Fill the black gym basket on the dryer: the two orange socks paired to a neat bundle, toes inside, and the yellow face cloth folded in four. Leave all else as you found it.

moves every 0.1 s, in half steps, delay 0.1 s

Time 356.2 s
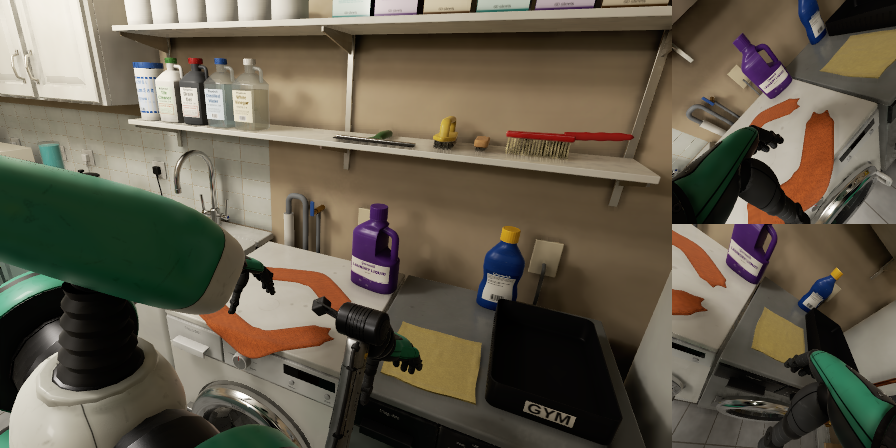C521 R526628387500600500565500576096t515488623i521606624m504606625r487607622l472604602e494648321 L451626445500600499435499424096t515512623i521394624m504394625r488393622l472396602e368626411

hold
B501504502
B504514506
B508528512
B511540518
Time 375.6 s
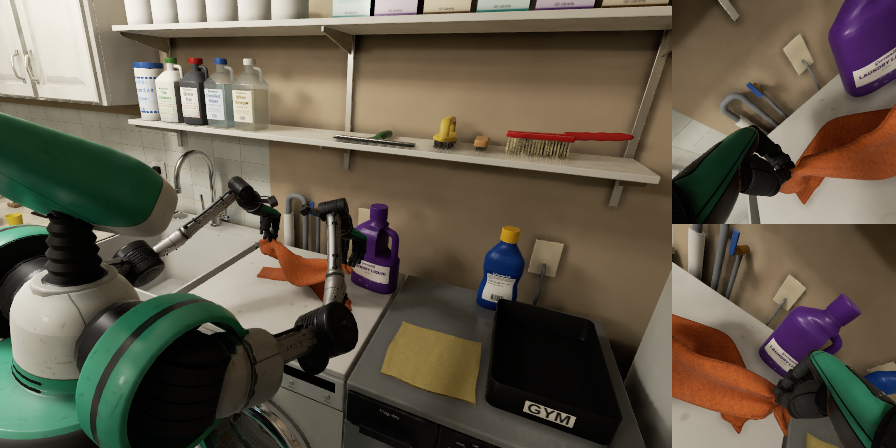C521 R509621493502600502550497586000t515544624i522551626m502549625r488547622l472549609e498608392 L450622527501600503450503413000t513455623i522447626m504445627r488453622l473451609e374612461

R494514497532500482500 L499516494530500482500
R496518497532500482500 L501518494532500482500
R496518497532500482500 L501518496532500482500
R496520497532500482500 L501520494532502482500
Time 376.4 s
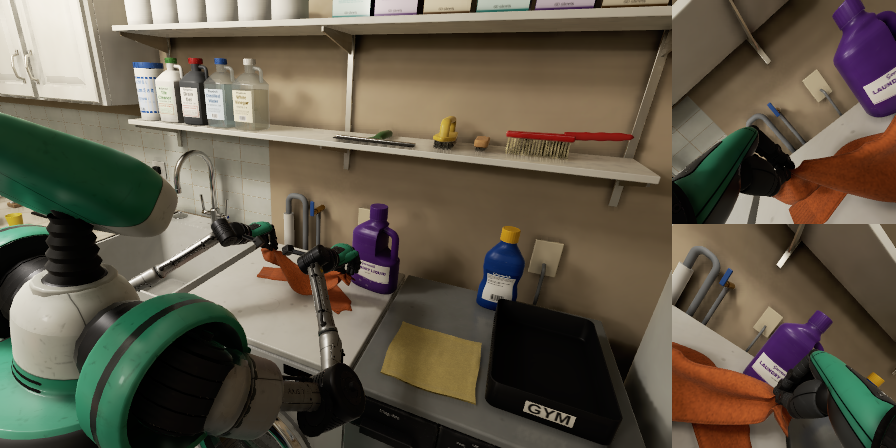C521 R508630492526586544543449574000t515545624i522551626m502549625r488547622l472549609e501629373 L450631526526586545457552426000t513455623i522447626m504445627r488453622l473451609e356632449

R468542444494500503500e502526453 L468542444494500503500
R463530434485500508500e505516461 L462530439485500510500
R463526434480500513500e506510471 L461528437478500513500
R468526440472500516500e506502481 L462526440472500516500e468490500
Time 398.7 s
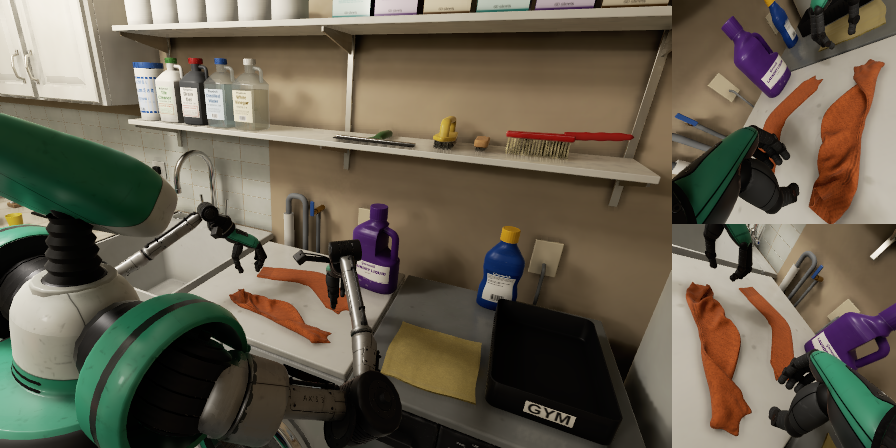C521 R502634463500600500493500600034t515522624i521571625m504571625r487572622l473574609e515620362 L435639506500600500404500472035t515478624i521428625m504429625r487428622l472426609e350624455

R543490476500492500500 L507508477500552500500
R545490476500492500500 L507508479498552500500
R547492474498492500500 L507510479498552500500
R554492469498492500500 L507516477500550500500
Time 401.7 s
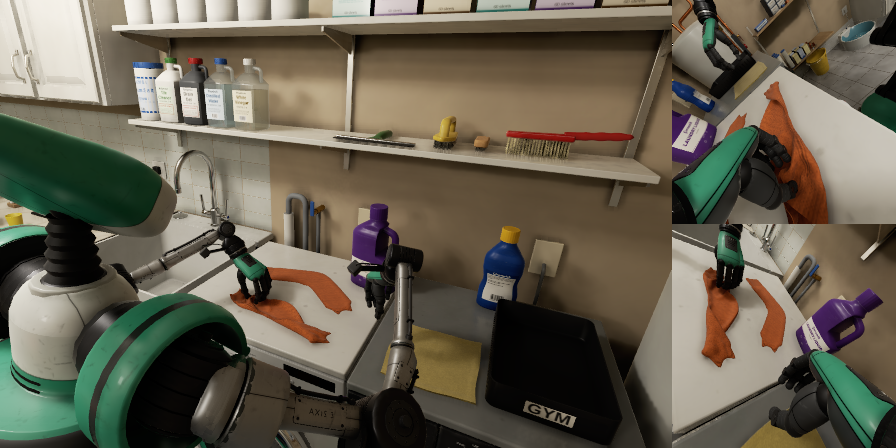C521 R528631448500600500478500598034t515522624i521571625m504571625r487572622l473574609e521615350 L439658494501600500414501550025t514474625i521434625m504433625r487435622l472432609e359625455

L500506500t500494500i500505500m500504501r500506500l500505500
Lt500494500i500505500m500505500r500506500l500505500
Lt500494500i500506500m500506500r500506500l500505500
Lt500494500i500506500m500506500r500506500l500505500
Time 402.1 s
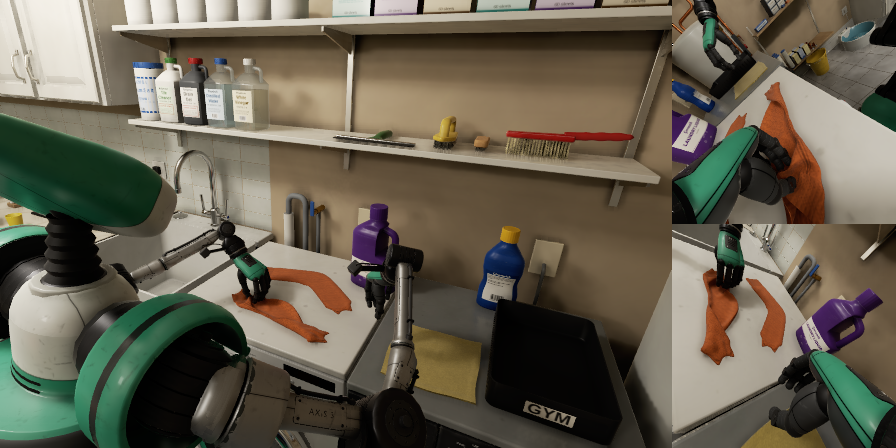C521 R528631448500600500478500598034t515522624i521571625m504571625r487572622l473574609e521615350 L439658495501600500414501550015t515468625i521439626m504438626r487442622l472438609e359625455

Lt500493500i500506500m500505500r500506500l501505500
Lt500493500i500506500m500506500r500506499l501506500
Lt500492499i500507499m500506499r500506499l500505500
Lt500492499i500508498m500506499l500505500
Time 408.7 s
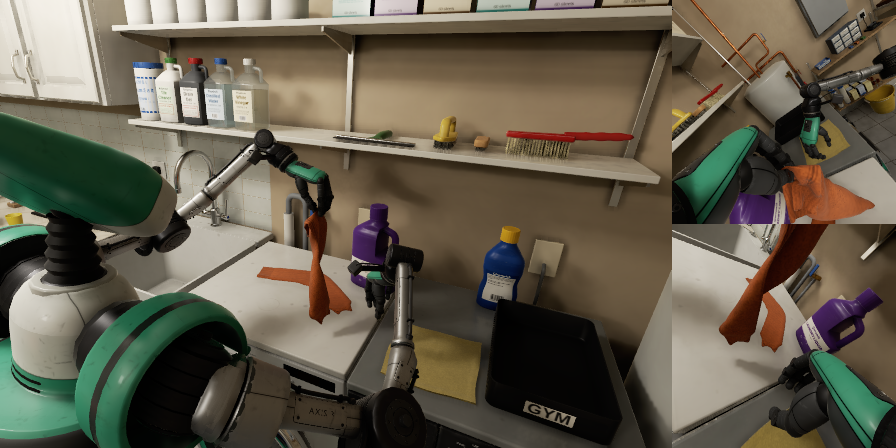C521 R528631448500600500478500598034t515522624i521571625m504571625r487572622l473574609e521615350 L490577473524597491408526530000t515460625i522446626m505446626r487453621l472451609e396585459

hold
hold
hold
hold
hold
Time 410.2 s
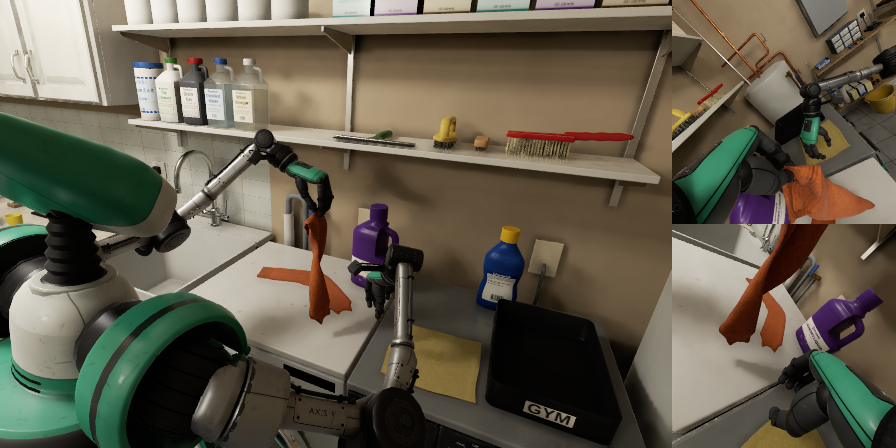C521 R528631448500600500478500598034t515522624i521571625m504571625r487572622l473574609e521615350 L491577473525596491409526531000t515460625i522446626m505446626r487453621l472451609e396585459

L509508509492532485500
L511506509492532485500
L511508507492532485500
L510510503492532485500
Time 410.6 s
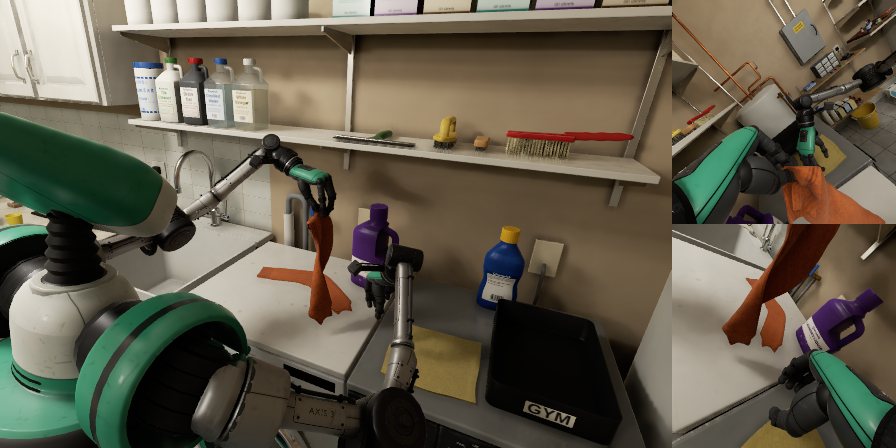C521 R528631449500600500478500598034t515522624i521571625m504571625r487572622l473574609e521615350 L493578474532592479421538548000t515460625i522446626m505446626r487453621l472451609e400583457

L510518497494528487500
L507526491497522490500
L504536483497514494500e499512504
L499542476500508498500e475550524
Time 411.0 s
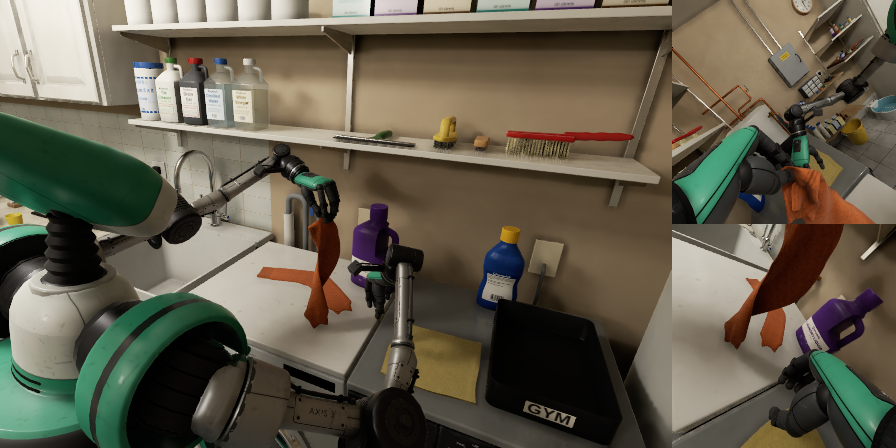C521 R528631448500600500478500598034t515522624i521571625m504571625r487572622l473574609e521614350 L495583473535588469435547560000t515460625i522446626m505446626r487453621l472451609e407575452

L495552464e462578531
L494554454e459586526
L493554448
L489550449
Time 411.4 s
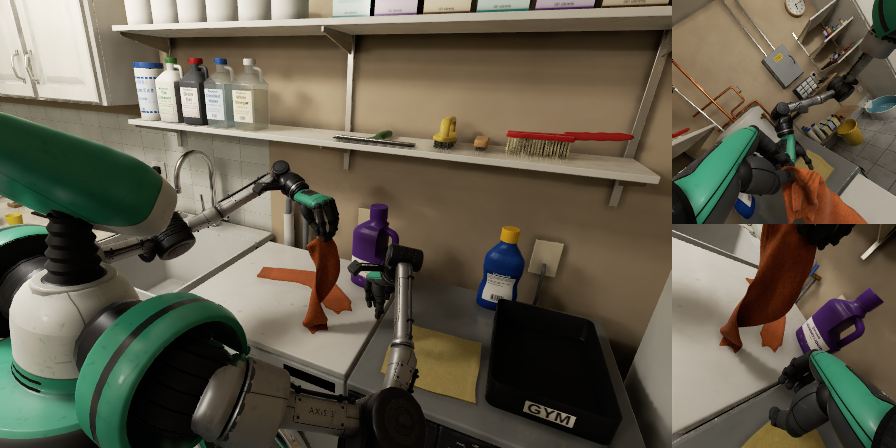C521 R528631449500600500478500598034t515522624i521571625m504571625r487572622l473574609e521615350 L494593465534588468437547562000t515460625i522446627m505446626r487453621l472451609e400589457

L478546455500498502500
L463542463501492504500
L443528479503486506500
L431514497505482505500
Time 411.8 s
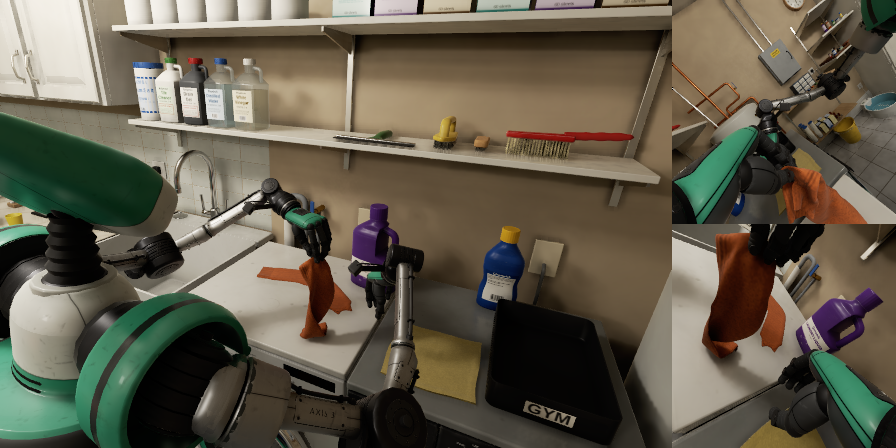C521 R528631448500600500478500598034t515522624i521571625m504571625r487572622l473574609e521615350 L489603456534589470433545559000t515460625i522446627m505446626r487453621l472451609e390603459

L429506515505478507500
L433506529505476509500
L443506544506474511500
L453506553506472511500
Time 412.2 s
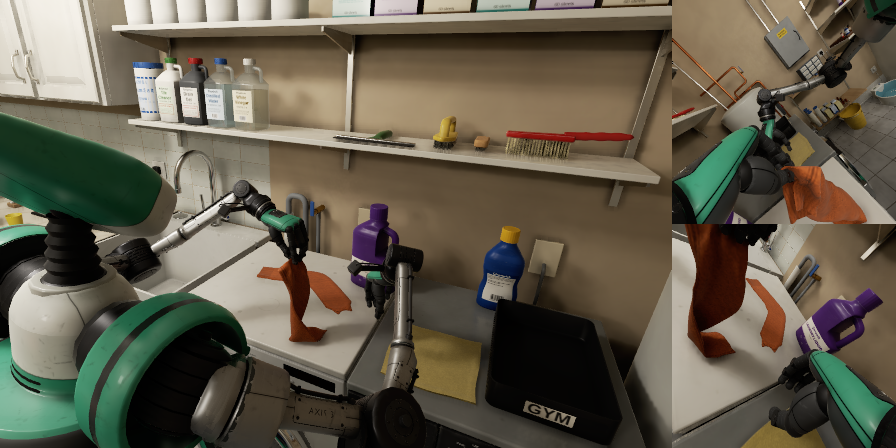C521 R528631448500600500478500598034t515522624i521571625m504571625r487572622l473574609e521615350 L474605461533592480422538549000t515460625i522446627m505446626r487453621l472451609e374609462

L459510558506474511500
L461514558506476511500
L465518557503478510500
L471520556503480508500
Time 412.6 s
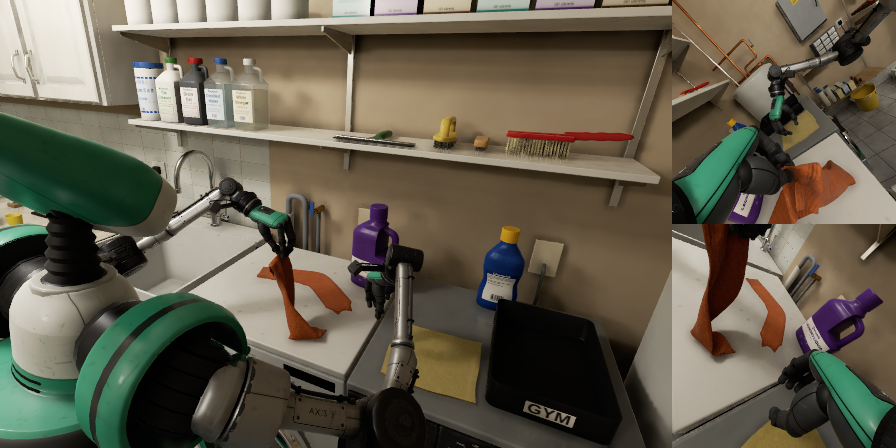C521 R528631448500600500478500598034t515522624i521571625m504571625r487572622l473574609e521615350 L466607471529595489412531536000t515460625i522446627m505446626r487453621l472451609e364608464

L475522552503484508500
L478520545503486508500
L486514530
L495504511500496502500
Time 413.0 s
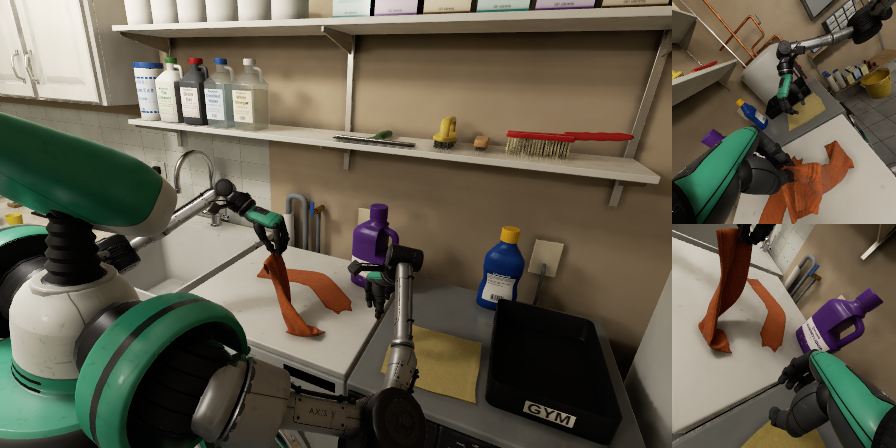C521 R528631449500600500478500598034t515522624i521571625m504571625r487572622l473574609e521615350 L460612484524597494406525524000t515460625i522446626m505446626r487453621l472451609e359608464

hold
hold
hold
hold
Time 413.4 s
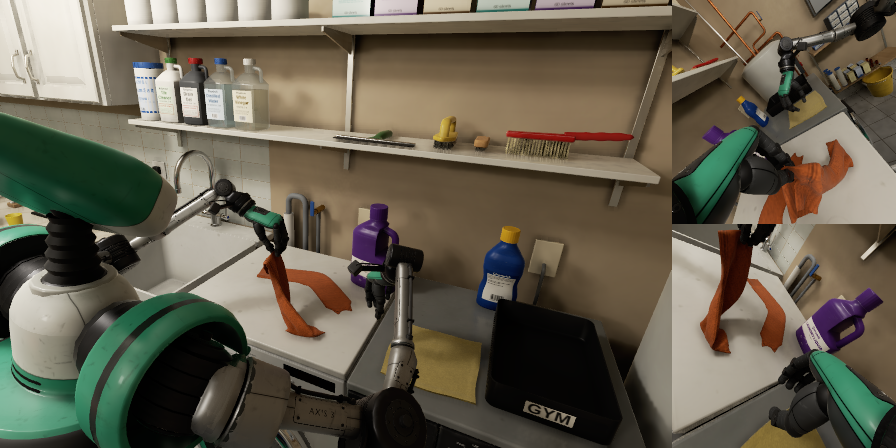C521 R528631448500600500478500598034t515522624i521571625m504571625r487572622l473574609e521615350 L460612484524597494406524524000t515460625i522446626m505446626r487453621l472451609e359608464

hold
L502498498
hold
hold
hold
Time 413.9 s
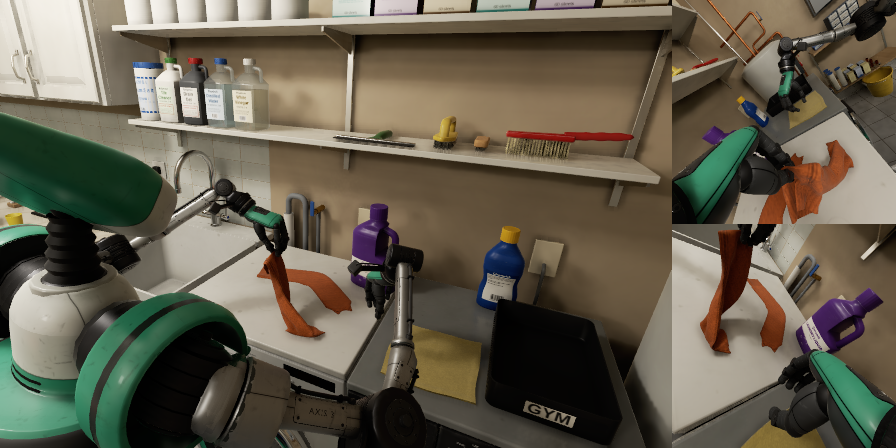C521 R528631448500600500478500598034t515522624i521571625m504571625r487572622l473574609e521615350 L460612484524597494406524524000t515460625i522446626m505446626r487453621l472451609e359608464

hold
hold
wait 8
R475506507500488500500t500503500i500496500m500497500r500495500l500496500 L496498488500502500500
R448514515500474500500t500504500i500495500m500496500r500494500l500495500 L495498476500504500500
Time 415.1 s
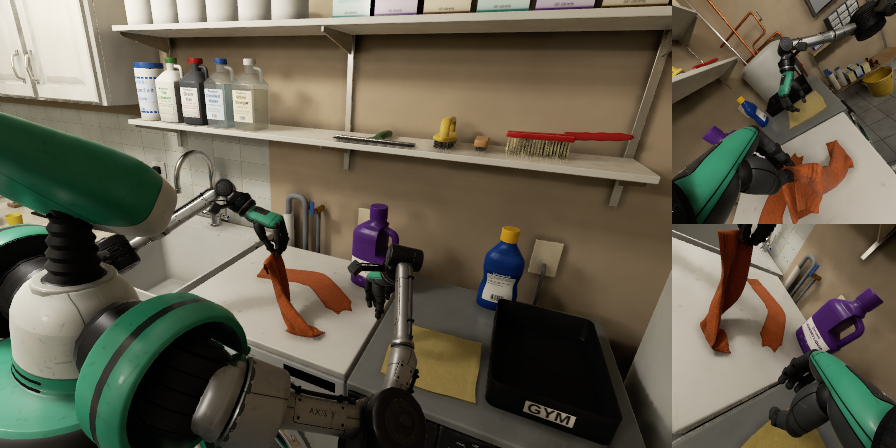C521 R528631448500600500478500598034t515522624i521571625m504571625r487572622l473574609e521615350 L460612484524597494406524524000t515460625i522446627m505446626r487453621l472451609e359608464

R430520519500466500500t500504500i500495500m500495500l500495500 L492496471500504500500
R424520522500462500500t500501500i500499500m500499500 L492494469500504500500
R421522525500460500500t500508498i500496499m500498499 L492494467500504500500
R421522525500460500500t500501500i500499500m500499500 L491496465500506500500
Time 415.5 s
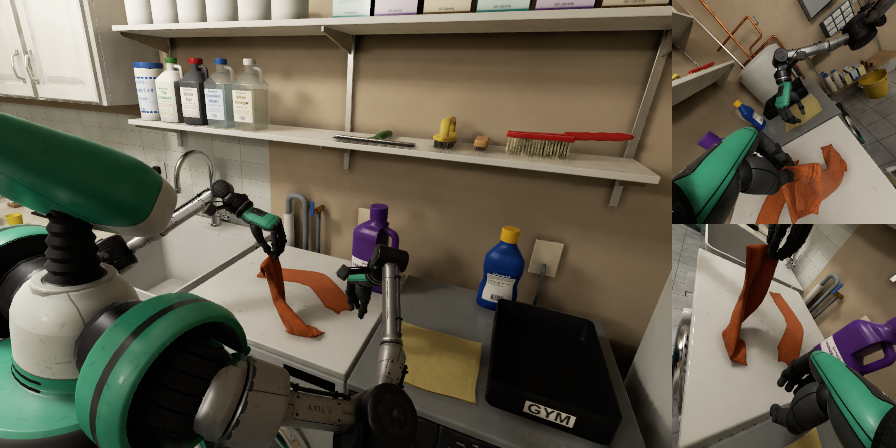C521 R517634452500600500460500592025t515526624i521566625m504567625r488566622l472569609e518617355 L459611479524597494407524526000t515460625i522446627m505446626r487453621l472451609e357609464

R422522522500462500500t500505499i500497499 L492496469500506500500
R422524522500462502500t501512497i500493498m500496499 L494494471500504500500
R424532522500464500500t500501500i501500500m500500501 L492494467
R430538521500466500500t500505499i500498500m500498500 L491496463
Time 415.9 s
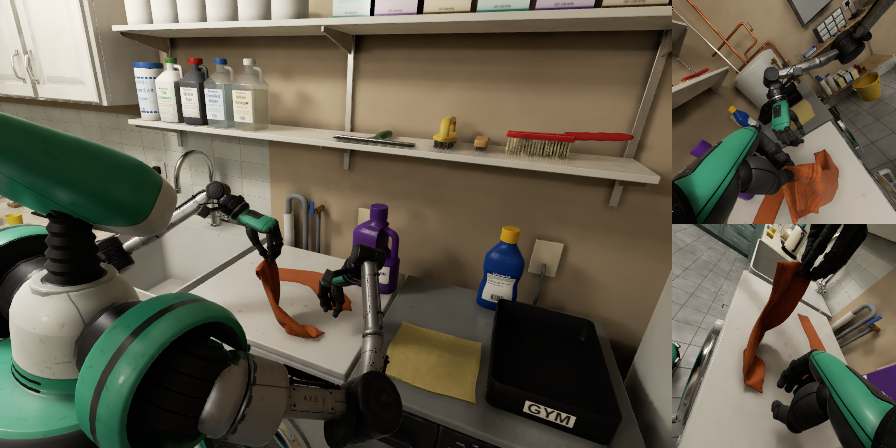C521 R500639457500600499436501577018t515531623i521563624m504565625r488566622l472568609e514620363 L458610472524597493408525529000t515460625i522446627m505446626r487453621l472451609e355610463

R440540518500472500500t499492503i500505502m500502501 L492498469498498500500
R453536514500478502500t499494502m500501500 L493498477498496500500
R475522507 L496498486
Ri500501500
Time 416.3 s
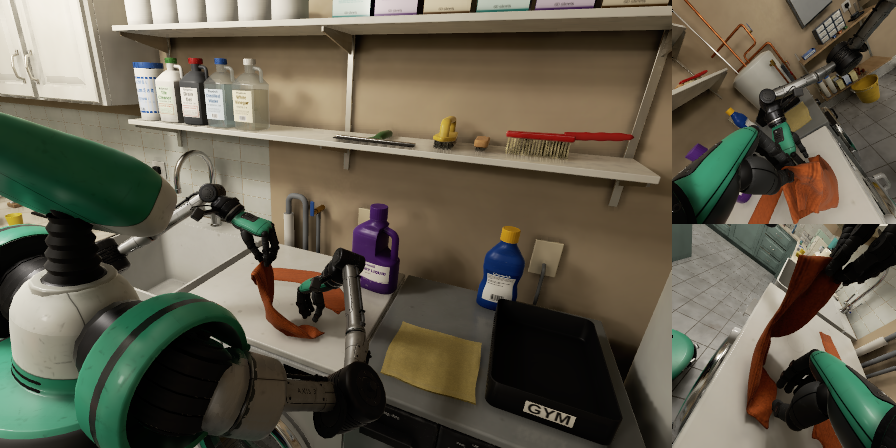C521 R486647461501600499420501560016t515532624i521563625m504565625r488566622l472568609e509622370 L456610466523597493407525528000t515460625i522446627m505446626r487453621l472451609e352611462

R500500500502500500500 L500498498500500500500
hold
hold
hold
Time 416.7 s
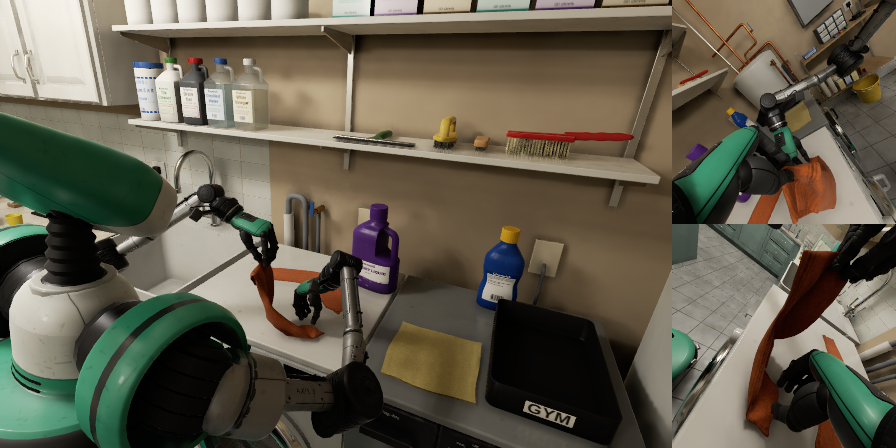C521 R484649462500600500418500557021t515529625i521565625m504565625r488566622l472568609e508623370 L455610464524597493407525527000t515460625i522446627m505446626r487453621l472451609e352611462

L500500500
R502498498
hold
hold
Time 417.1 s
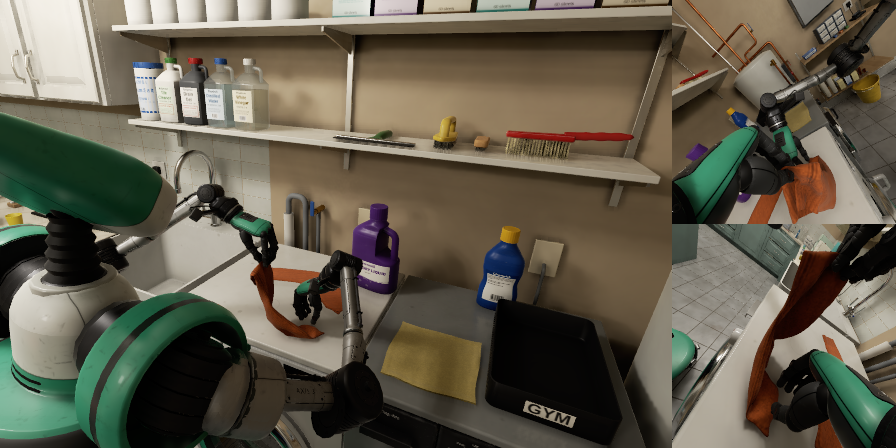C521 R484649462500600500418500557021t515529625i521565625m504565625r488566622l472568609e508623370 L455610465524597493407525527000t515460625i522446627m505446626r487453621l472451609e352611462

hold
R500500500
R502510498
R503526496
R505534493500500502500
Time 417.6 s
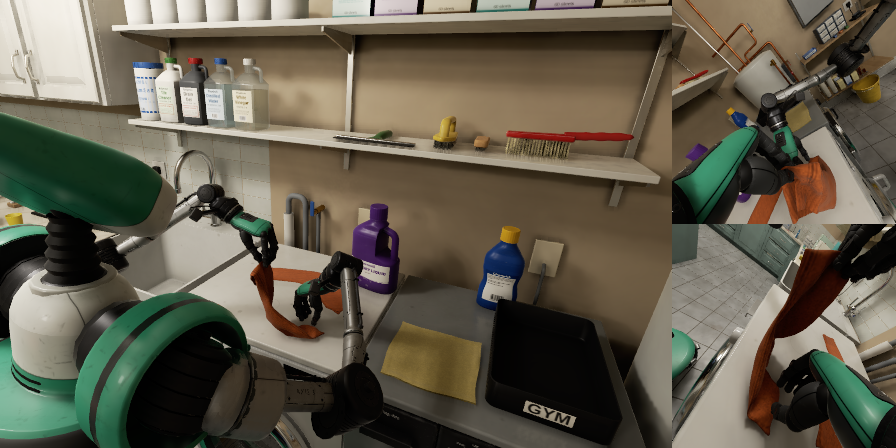C521 R485650461500600500418500557021t515529625i521565625m504565625r488566622l472568609e508623370 L455610465524597493407525527000t515460625i522446627m505446626r487453621l472451609e352611462

R505536491
R503526496
R500514498
R498504500
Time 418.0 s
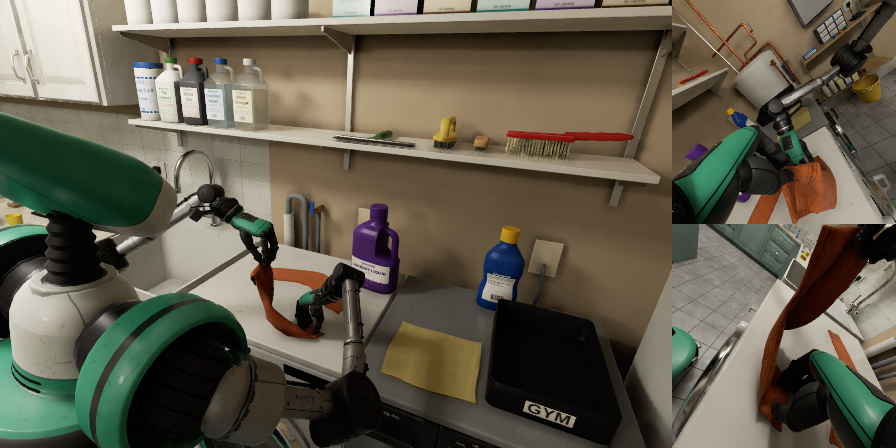C521 R486657460499600500418499557021t515529625i521565625m504565625r488566622l472568609e508625367 L455610464524597493407525527000t515460625i522446627m505446626r487453621l472451609e352611462

R500504498
R502504500500510500500
R504504499500524500500t501499500
R506504499500532500500
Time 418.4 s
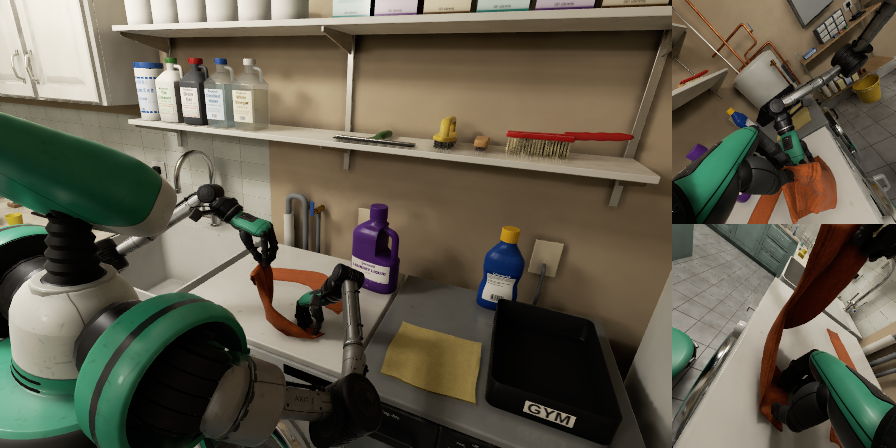C521 R486657460499600500419499559021t514529625i521565625m504565625r488566622l472568609e508626367 L455610464524597493407525528000t515460625i522446627m505446626r487453621l472451609e352611462

R508504499500536500500m500501501
R508504499500536500500
R508506499500536500500
R508506499498536500500
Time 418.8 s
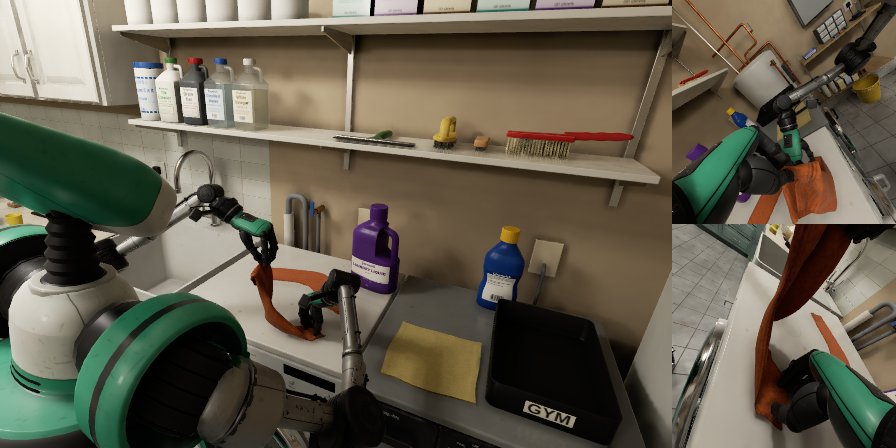C521 R487657460499600501436499577021t515529624i521565625m504565625r488566622l472568609e508628362 L455610464524597493407525527000t515460625i522446627m505446626r487453621l472451609e352611462

R508506499498536500500t500498500
R508506501500538500500
R508504501500538500500
R508504499498536498500
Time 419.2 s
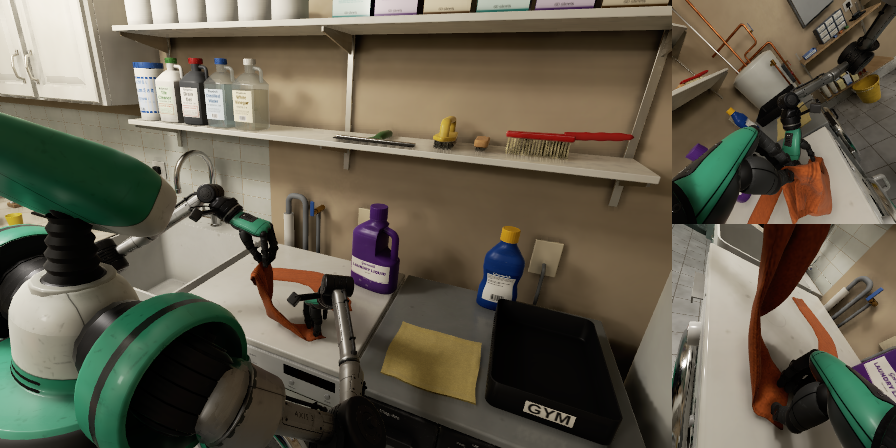C521 R488657461499600501461498592021t515528624i521565625m504565625r488566622l472568609e508629358 L455610464524597493407525527000t515460625i522446627m505446626r487453621l472451609e352611462

R508506499498536498500
R508506499500536500500
R508506499500536500500m500502501
R508506499498538500500
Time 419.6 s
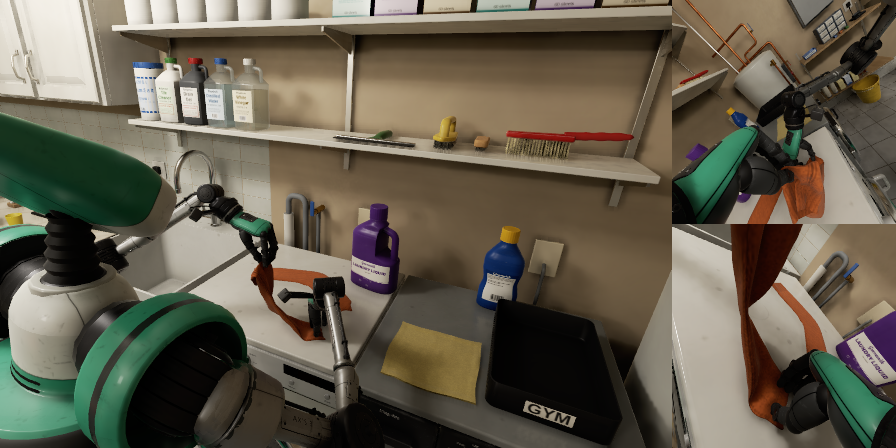C521 R490657461500600502486498599022t515528624i521565625m504565625r488566622l472568609e508631356 L455610464524597493407525528000t515460625i522446627m505446626r487453621l472451609e352611462

R506506501498538498500
R508506501498536498500
R508506499498532500500
R506506499498522500500t500500501m499502501
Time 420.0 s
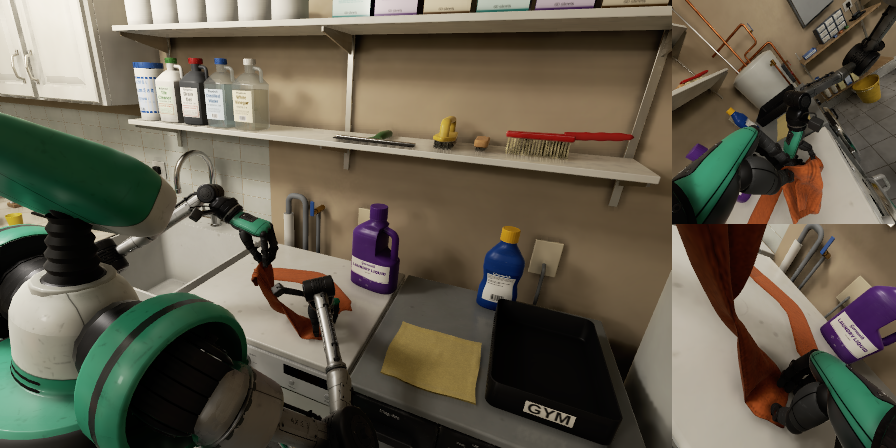C521 R491657461500600501512499599022t515527624i521565625m504565625r488566622l472568609e506633356 L455610464524597493407525528000t515460625i522446627m505446626r487453621l472451609e352611462

R502506500500512500500
hold
Rt500501500
hold
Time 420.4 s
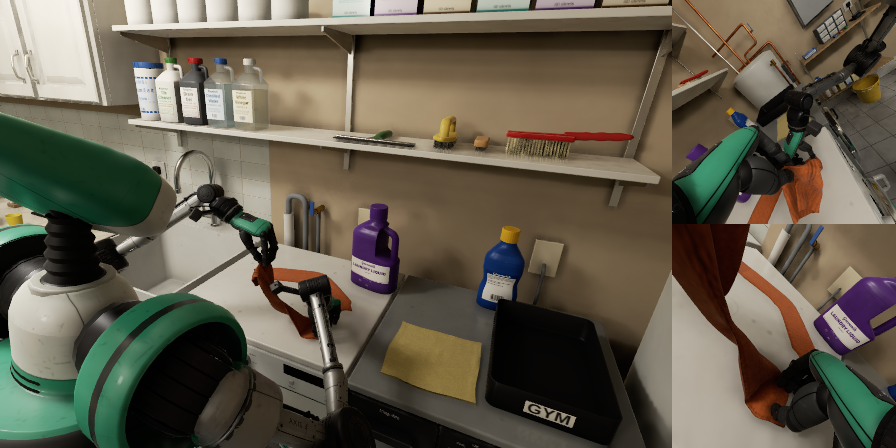C521 R491657461500600501519499598022t515528625i521565625m504566625r488566622l472568609e505634357 L455610464524597493407525528000t515460625i522446627m505446626r487453621l472451609e352611462

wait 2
R501506496498506500500m500502500 L501514522502500502500
R501506494498512500500t501501499 L502530544503502504500
R499506494500514500500m501501500 L501540556501502506500
R499504494500516500500 L500542559501502508500
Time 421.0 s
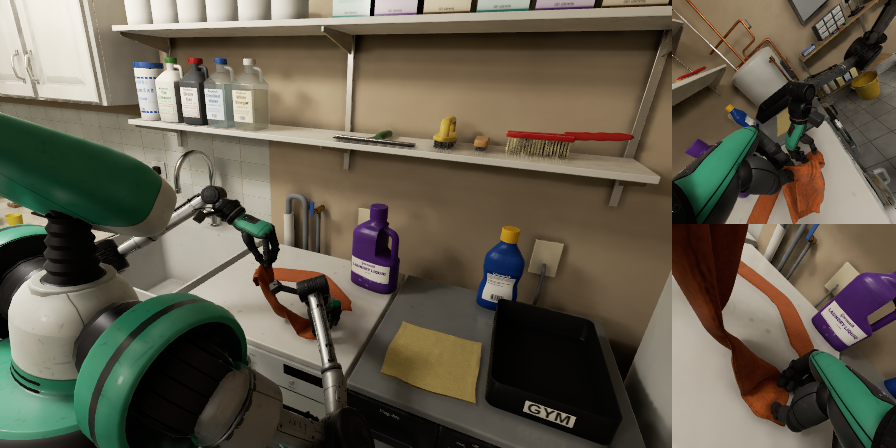C521 R492657460500600501525499597021t515529624i521565625m504567625r488566622l472568609e504634357 L455614470522597494407523529000t515460625i522446627m505446626r487453621l472451609e352611462

R499504494498516500500t500499500 L498542559503502508500
R497504494498516500500m500500501 L495542557503500510500
R497504494498514500500m500499501 L491546556506494511500
R497504494498512500500t500502500i500498500m499500500r500496500l500495500 L489548552506488515500
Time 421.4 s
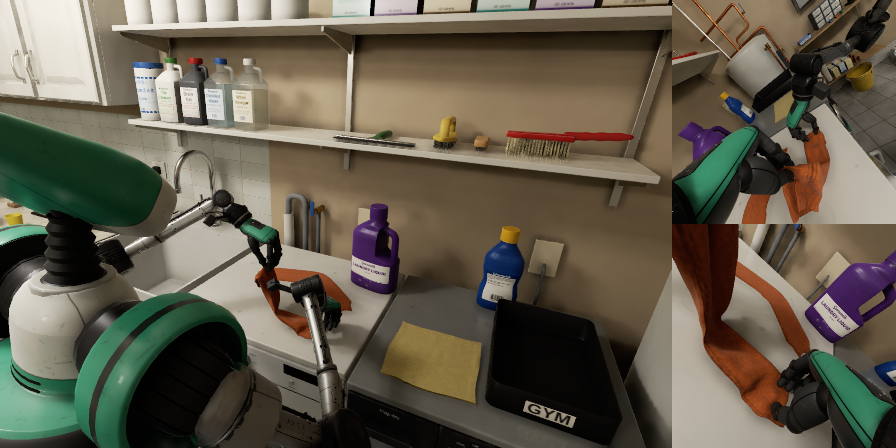C521 R491657459500600501535499594022t515529624i521565625m504567625r488566622l472568609e503635357 L454623483515599495406516529000t515460625i522446627m505446626r487453621l472451609e355611463

R499506492498510500500t500506499i500496499m500499499r500495500 L484550550504486518500
R499506494500510500500t501508498i500495498m500499499l500495500 L482548547504486518500
R499504494500508500500t500505499i500497499m500499500r500497500 L477548539505484520500
R499504496498506500500t500501500i500499500 L472548532505480520500
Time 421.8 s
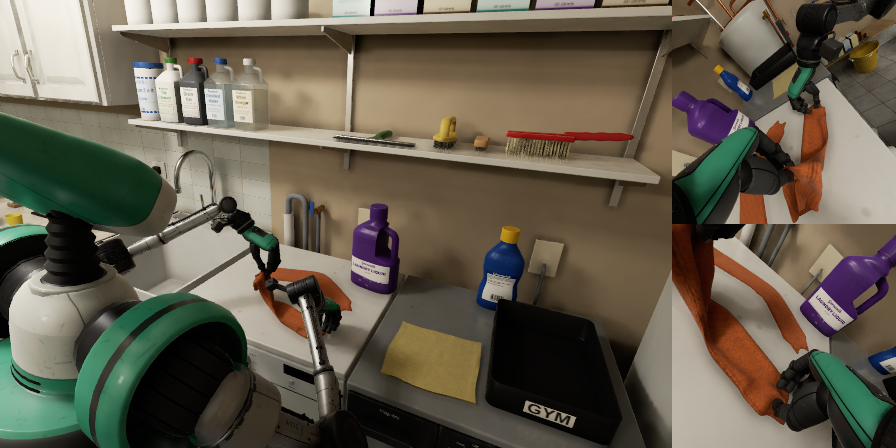C521 R491657458500600501541499591014t515534623i521562624m504565624r488561622l472563609e502636357 L451632492505600498402505521000t515460625i522446627m505446626r487453621l472451609e356611463

R500502498498504500500t500498501i500501501 L465546523503478520500
Rt500497501 L460546515503478522500
Rr500499500l500499500 L461546507503478522500
Rm500500501 L466544500502478518500
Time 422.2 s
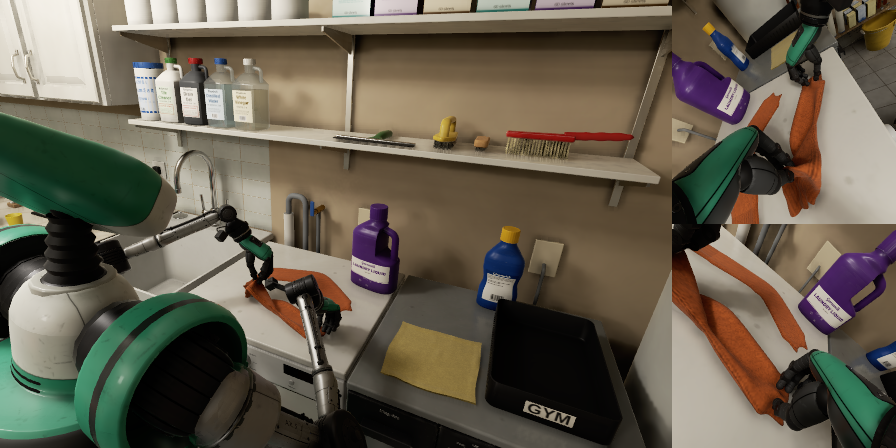C521 R491657458501600501544499590014t515534623i521561625m504564624r488560622l472562609e502637357 L442644497488599500401488505000t515460625i522446627m505446626r487453621l472451609e354611462

Rt500498501 L473540493500484502500
Rl500499500 L480538487502492484500
R498504498 L485536482503496473500e436520476
Rr500499500l500499500 L491532481501496474500
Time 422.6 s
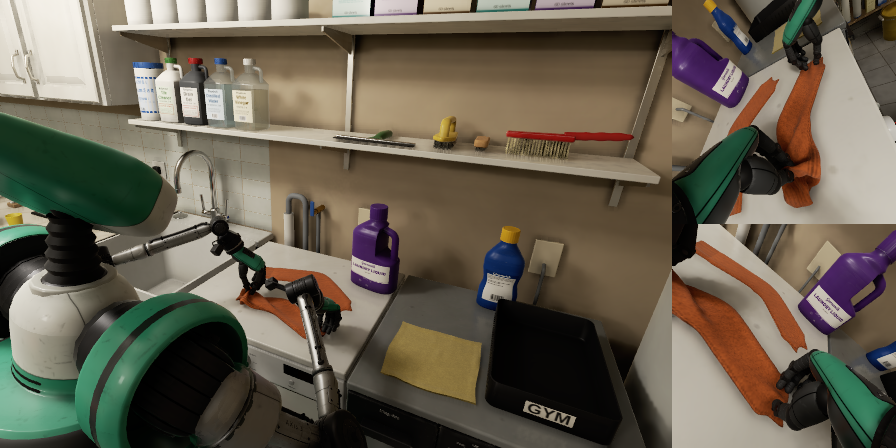C521 R491657458500600501544499590015t515533624i521561625m504564625r488559622l472561609e502637357 L437652495490600500401490495000t515460625i522446627m505446626r487453621l472451609e346614460

L496520486500498484500
hold
hold
hold
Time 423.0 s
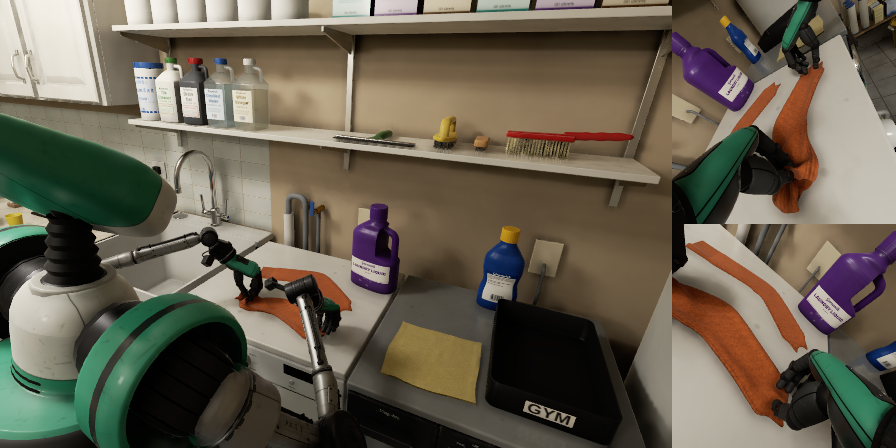C521 R491657458501600501544499590015t515532624i521562625m504564625r488558622l472560609e502637357 L437656493500600500400500493000t515460625i522446627m505446626r487453621l472451609e338616456

L500500500t507455472
L498502498t505469483i498516492m500505495r499492502l498493501
L496506499t501501497i499491500m499488499r499483502l497482502
L494508499t500525500i498478500m499481500r498470501l500471500
L492506501t501531500i498475499m499478500r501479499
L492502501t500526501i498481499m500484500r502490498
